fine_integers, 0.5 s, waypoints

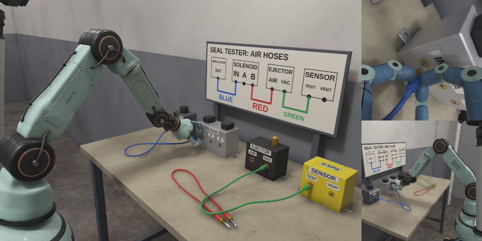R 640 47 904, 82 -4 -57, 23 -89 39, 9, tips 0 -17 132, 7 4 129, -11 7 132. Base. Camera -160 -843 1388, 59 75 -32, 79 -62 0
64042,4670,90419,25197,5684,13051,896,0,-1661,13180,653,373,12895,-1145,677,13185,0,0,0

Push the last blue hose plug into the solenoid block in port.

64360,4699,90556,24484,5565,13962,0,0,-757,12587,222,166,12557,-45,-223,12187,1,1,0
